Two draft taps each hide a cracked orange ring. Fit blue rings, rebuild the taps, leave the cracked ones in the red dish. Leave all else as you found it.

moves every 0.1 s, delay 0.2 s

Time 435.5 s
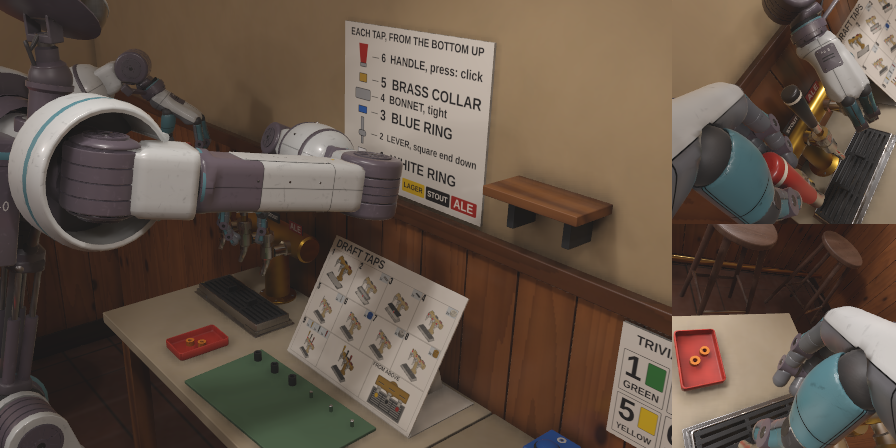C521 R438676680510600499401510512035t534532653i533587654m509587654e508609584 L399635711500600500400500496020t521463653i533422654m509424655e273628694

R523501511501500502500t489492501
R528502501t490487502
R528501488t493484502
R523498477500499502500t498482503e513499476
R513496478t502487502
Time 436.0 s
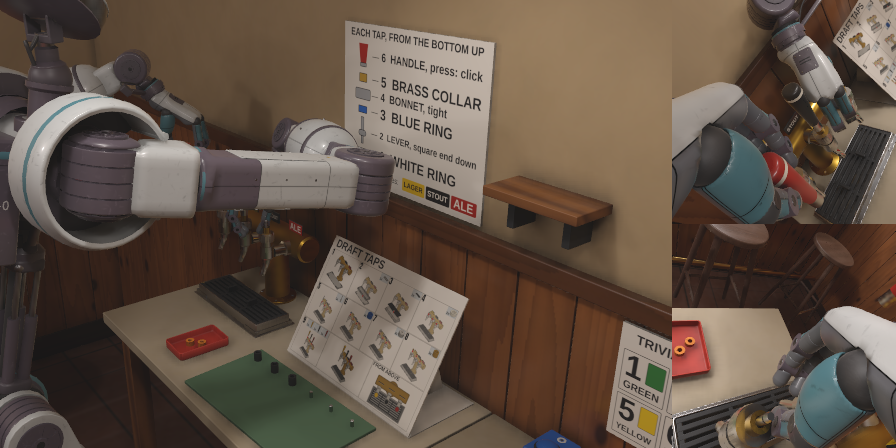C521 R446675687507600499401507511027t518540651i533587654m509587654e508610583 L399635712500600500400500496020t521463653i533422654m509424655e273628694

R505497489t504495501
R500500498t504502500
Rt503505500
hold
hold
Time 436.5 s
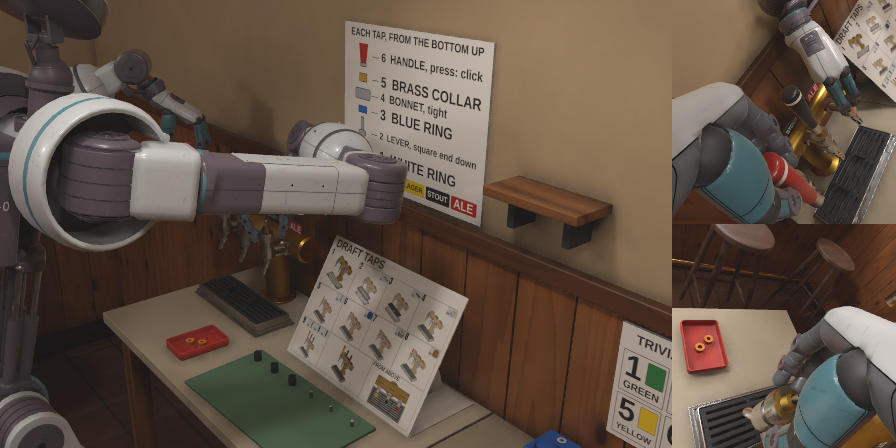C521 R451674680505600499401505511041t520525653i533587654m509587654e511610577 L399635711500600500400500496020t521463653i533422654m509424655e273628694

hold
R501500498
hold
hold
R500500501
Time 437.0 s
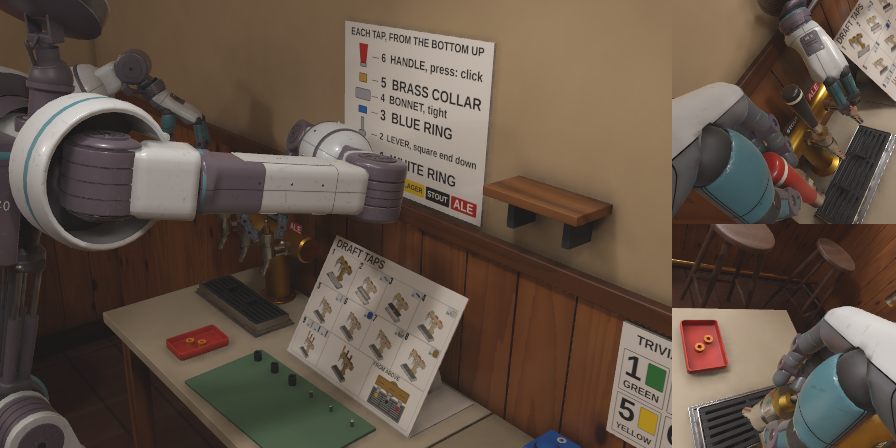C521 R452674680505600499401505511038t521529653i533587654m509587654e511610577 L399635711500600500400500496020t521463653i533422654m509424655e273628694

hold
Rt501502500i500499500m500498500
Rt501505500i500496500m500496500
Rm500496500
Rt500505500i500496500m500501500
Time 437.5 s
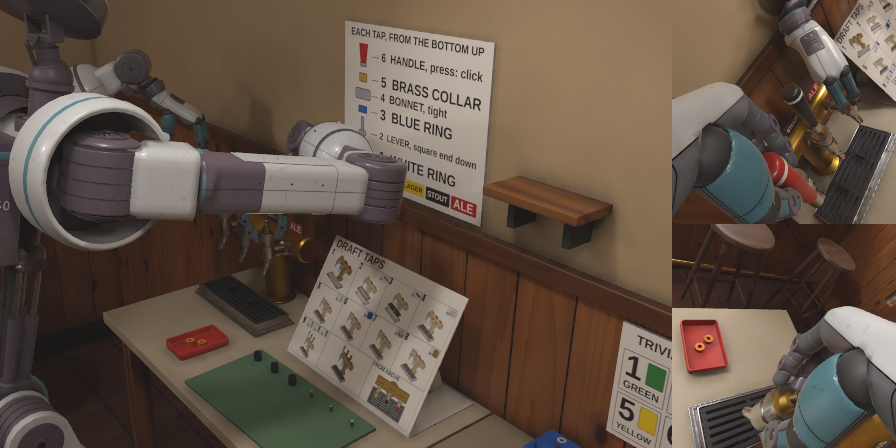C521 R451674680505600499401505511035t521531653i533586654m509586654e511610577 L399635711500600500400500496020t521463653i533422654m509424655e273628694

Rt500507498m500497499
Rt502520495i499492498m499491497
Rt503531489i498486495m499484494
Rt503528491i498486496m499486495
R500500500500502500500t503529490m499485495
R500499500500506500500t504532489i498485496m499484494
R499500500500512500500
R500500501500520500500
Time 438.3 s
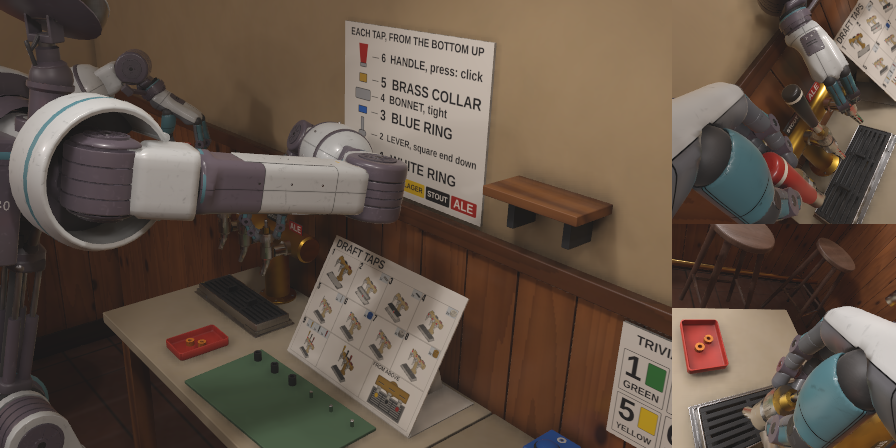C521 R452675680505600499401505513029t521535653i534583654m509584654e511610576 L399635711500600500400500496020t521463653i533422654m509424655e273628694

R500499501501526500500e510493481
R500499501501522500500
R500499501501515500500
R501500502500512500500
R501500502500511500500t506530489i498487496m499485494
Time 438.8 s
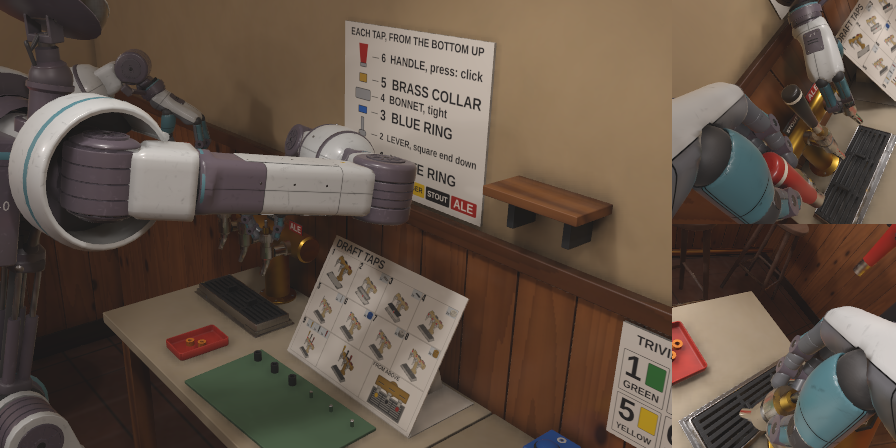C521 R451675680505600497411505545028t519535653i534582654m509584654e515608569 L399635711500600500400500496020t521463653i533422654m509424655e273628694

R501499502501511500500
R500500500500499500500
hold
Rt508529490i497488496
R500500501
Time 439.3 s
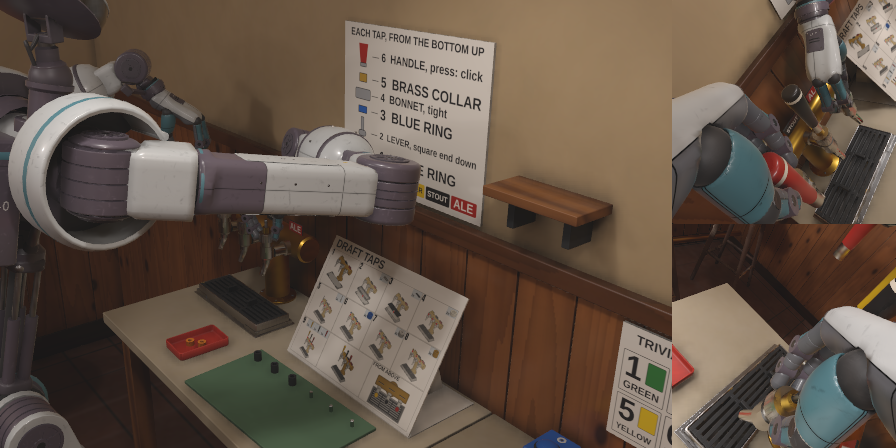C521 R451675680504600497415505553028t519535653i534582654m508585654e516608568 L399635711500600500400500496020t521463653i533422654m509424655e273628694

hold
Rt506525492i498489497m500487496
R500500501500499500500t503511498i499495499m500494499
R500500501500497500500t500499500i501500500m499500500
R500500501500496500500i500501500m500501500
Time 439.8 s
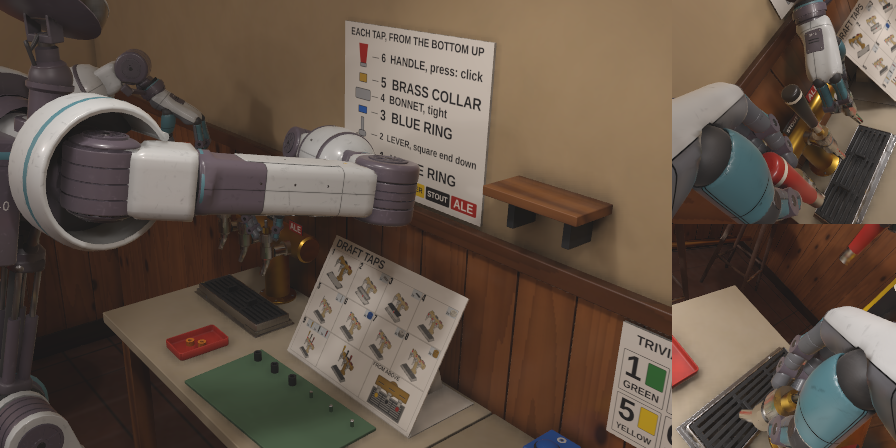C521 R451675680504600497415505552029t519535653i534582654m508585654e515608568 L399635711500600500400500496020t521463653i533422654m509424655e273628694

R500500500500496499500
R500499500500496499500t500500499i499501500m500501500
R500498500500496500500t500499500i500502500m500502500
R500491500499497500500t501493500i500507500m500507500
R500483500t502491500i500509500
